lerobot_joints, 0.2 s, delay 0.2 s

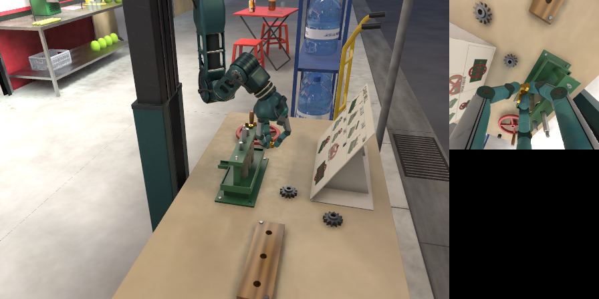R joints 56 -5 133 32 -98 148, 290 -185 203, 4 7 -100, -99 15 -3, 15, tips 0 -17 152, 12 7 152, -14 8 152. Torso joints 786. Base. Camera 325 -1142 719, -16 85 -49, 99 17 -2
{"j1.pos": 55.6, "j2.pos": -5.4, "j3.pos": 133.4, "j4.pos": 32.0, "j5.pos": -97.5, "j6.pos": 147.7, "grip.pos": 10, "thumb_x.pos": 0.0, "thumb_y.pos": -16.7, "thumb_z.pos": 152.2, "index_x.pos": 12.5, "index_y.pos": 7.2, "index_z.pos": 152.1, "middle_x.pos": -13.5, "middle_y.pos": 7.8, "middle_z.pos": 152.0, "t1.pos": 786.4, "forward.pos": 0.0, "left.pos": 0.0, "turn_left.pos": 0.0}

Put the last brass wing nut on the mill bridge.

{"j1.pos": 75.8, "j2.pos": -10.4, "j3.pos": 137.3, "j4.pos": 38.6, "j5.pos": -101.4, "j6.pos": 139.8, "grip.pos": 0, "thumb_x.pos": 0.0, "thumb_y.pos": -9.7, "thumb_z.pos": 149.2, "index_x.pos": 10.9, "index_y.pos": 2.7, "index_z.pos": 150.1, "middle_x.pos": -10.4, "middle_y.pos": 2.7, "middle_z.pos": 149.8, "t1.pos": 786.4, "forward.pos": 0.0, "left.pos": 0.0, "turn_left.pos": 0.0}
